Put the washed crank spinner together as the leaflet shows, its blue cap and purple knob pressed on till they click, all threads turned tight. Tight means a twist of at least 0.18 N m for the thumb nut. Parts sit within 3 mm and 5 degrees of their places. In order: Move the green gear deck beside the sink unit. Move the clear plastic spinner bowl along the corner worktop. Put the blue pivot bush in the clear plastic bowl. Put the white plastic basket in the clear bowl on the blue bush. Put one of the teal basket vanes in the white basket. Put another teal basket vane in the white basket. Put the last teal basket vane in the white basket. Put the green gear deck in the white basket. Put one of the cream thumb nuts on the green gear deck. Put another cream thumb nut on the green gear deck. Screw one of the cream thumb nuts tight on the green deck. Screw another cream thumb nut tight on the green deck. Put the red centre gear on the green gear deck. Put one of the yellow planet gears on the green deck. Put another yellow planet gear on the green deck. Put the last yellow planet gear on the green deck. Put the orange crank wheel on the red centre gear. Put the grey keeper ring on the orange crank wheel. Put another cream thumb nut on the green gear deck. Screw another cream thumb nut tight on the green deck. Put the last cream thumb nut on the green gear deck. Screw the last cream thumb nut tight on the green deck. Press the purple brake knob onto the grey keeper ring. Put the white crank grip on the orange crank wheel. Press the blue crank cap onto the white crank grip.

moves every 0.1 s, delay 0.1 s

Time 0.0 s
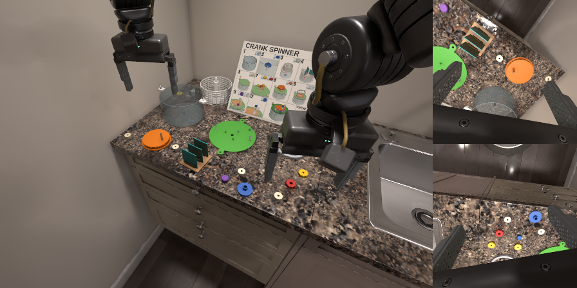C544 R538579304500600500401500512110e584476270 L458571368500600500401500512110e425497313

hold
R500498500 L500498500
R500492500e500493500 L500492500e500493500
R500485499e500484501 L500485500e499485500
R500479499e500478500 L500478499e500478500
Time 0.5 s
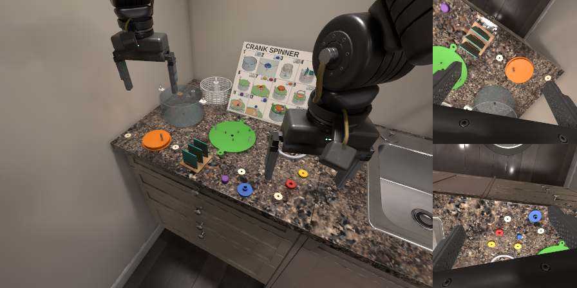C544 R538578304500600500401500512110e585476269 L458570368500600500401500512110e426498312

R500474499e501477498 L500474499e502476499
R500472500e501477497 L500473499e502476498
R500476500e500478498 L500476500e501478499
R500480500e500479500 L500479500e500480500
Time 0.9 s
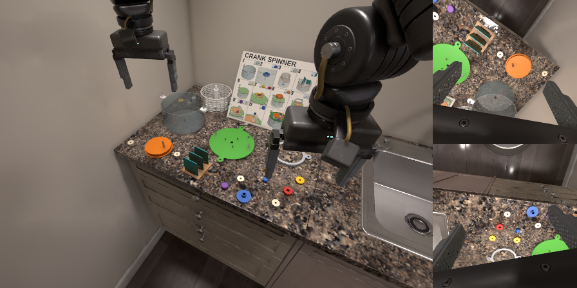C544 R538577304500600500401500512110e585476269 L458569368500600500401500512110e426497312

R500480500e500479501 L500480501e500480500
R500480500e500479501 L500480500e500479500
R500479500e500479501 L500479500e500479500
R500480500e500479501 L500479499e499479500
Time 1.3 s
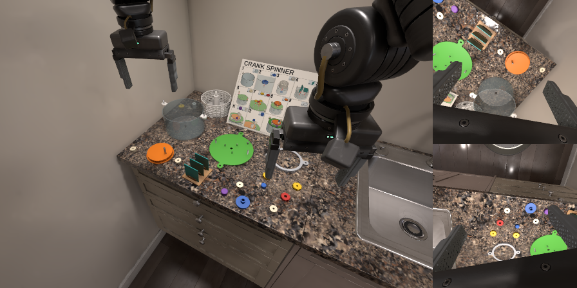C544 R538577304500600500401500512110e585476268 L458569368500600500401500512110e426497312

R500480500e499479501 L500480499e499479500
R500483500e499480502 L500483500e498481501
R500489500e499485504 L500489500e498486502
hold
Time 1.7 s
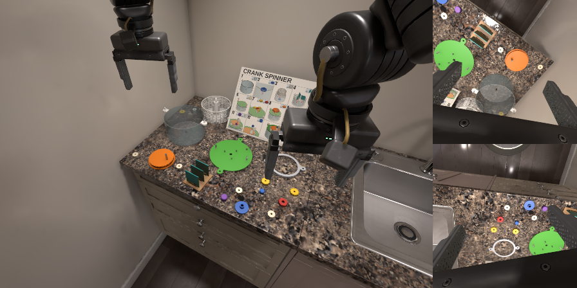C544 R538578304500600500401500512110e585476269 L458570368500600500401500512110e426498313

hold
hold
L500499500
R500499499
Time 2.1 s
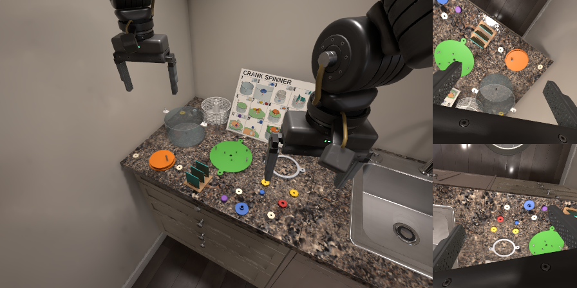C544 R538579304500600500401500512110e584476270 L458571368500600500401500512110e425497313

B497500500
B486500500
B471500500
B459500500
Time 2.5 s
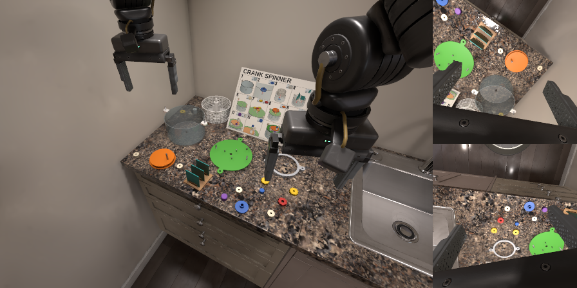C544 R538579303500600499401500512110e584475269 L458572367500600499401500512110e425497312

B455500500
B460500500
B474500500
B491500498
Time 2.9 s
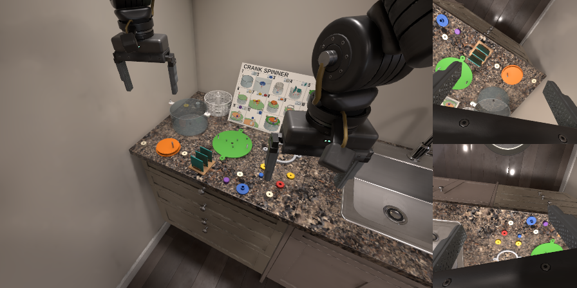C543 R538578305500600501401500512110e585476275 L458570368500600501401500512110e426497318

B500500488
B502500473
R502501503 L503502504 B501500457
B500500444
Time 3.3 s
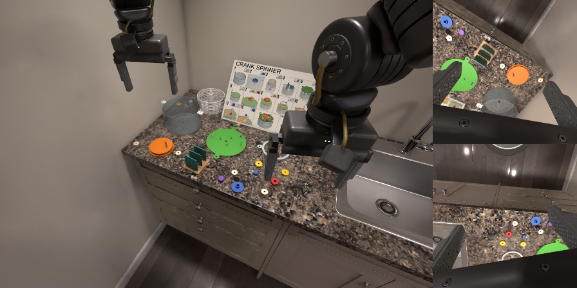C544 R538579303500600499401500512110e584475268 L458572367500600499401501512110e424497308

R504497489 B499500436
L503496494 B499500430
B500500431
L498503506 B501500433
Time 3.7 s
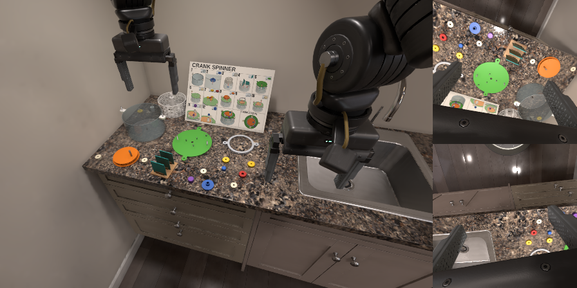C544 R538579304500600500401500512110e582476274 L458570368500600500401500512110e422497312

B501500441
B500500452
B500500466
B500500482
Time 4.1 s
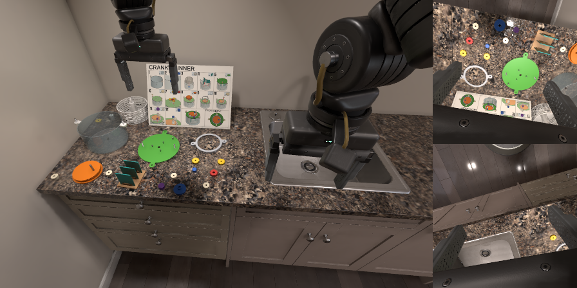C544 R538579304500600500401500512110e584476270 L458571368500600500401500512110e425497311

R498499499 L497499498 B503500494
R496500503 B512500501
L495503504 B525500501
B538500501
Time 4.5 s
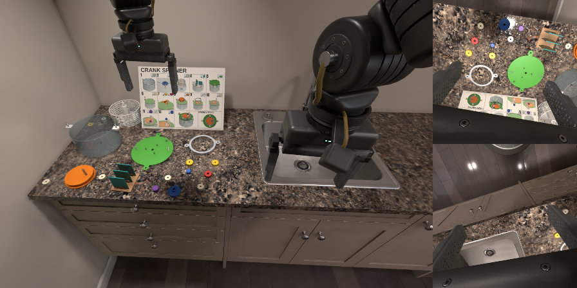C543 R538578304500600501401500512110e585476270 L458570368500600501401500512110e426497313

B549500500
B556500500
R502501503 B559500500
B559500500
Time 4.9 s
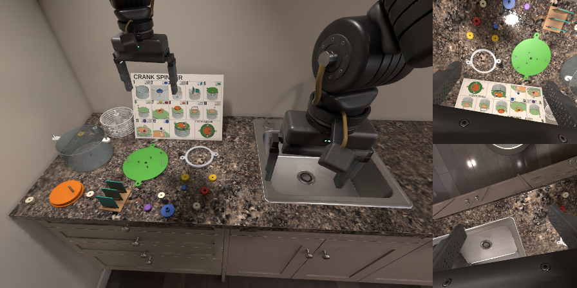C544 R538579304500600500401500512110e584476266 L458571368500600500401500512110e424497309

L498499498 B556500500
B550500500
B542500500
B532500499
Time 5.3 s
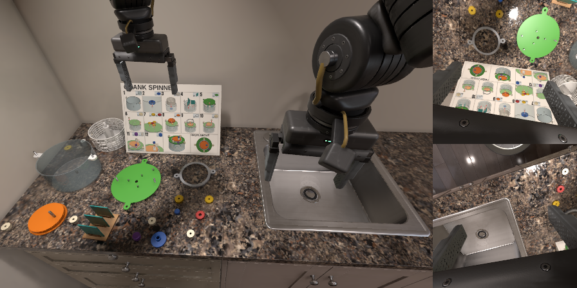C544 R538579304500600500401500512110e585476266 L458571368500600500401500512110e425497310

L501498497 B518500499
B506500503
B500500516
B499500535
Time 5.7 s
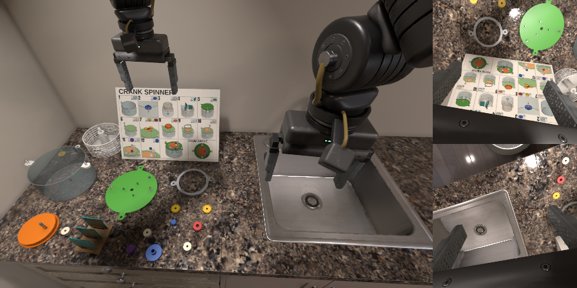C544 R538579304500600499401500512110e584476268 L458571368500600499401500512110e425497312

R497499498 L496499498 B499500548
R496501504 B500500551
B501500544
B501500528
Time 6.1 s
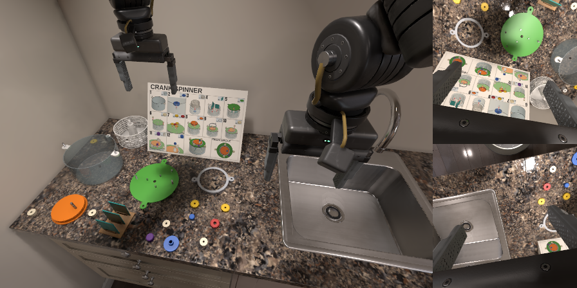C544 R538579304500600500401500512110e586476268 L458571368500600500401500512110e428497314

R503499498
L506497496
hold
hold
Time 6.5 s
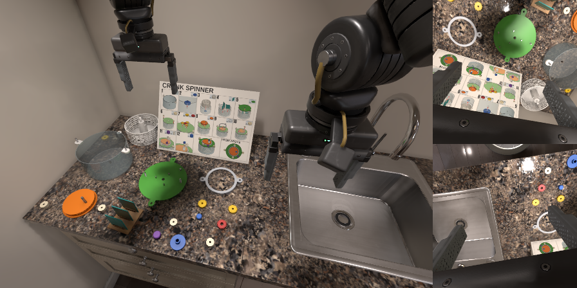C544 R538578304500600500401500512110e584476270 L458571368500600500401500512110e425497313

hold
hold
R499500500
hold
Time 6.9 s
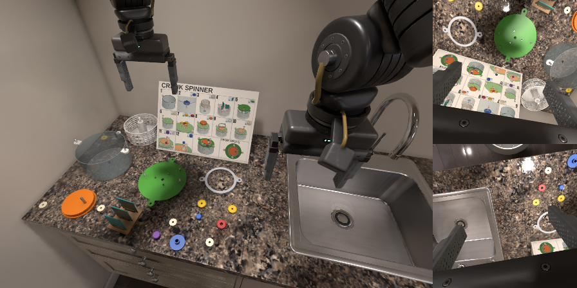C544 R538579304500600500401500512110e585476269 L458571368500600500401500512110e426497312

hold
hold
L499513501500507500462
L496529502500516500500
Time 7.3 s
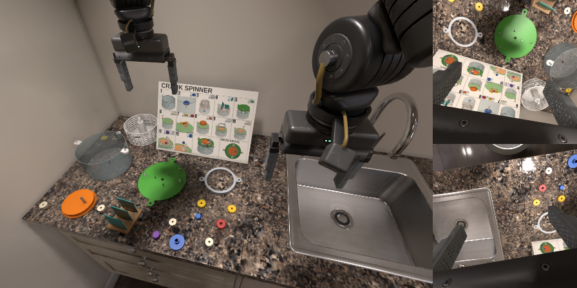C544 R538579304500600500401500512110e584476270 L458571368500600500401500513110e425497313

L493547502500526500500
L493558502500533500500
L494565502500537500500e482539521
L495566502500538500500e483544522
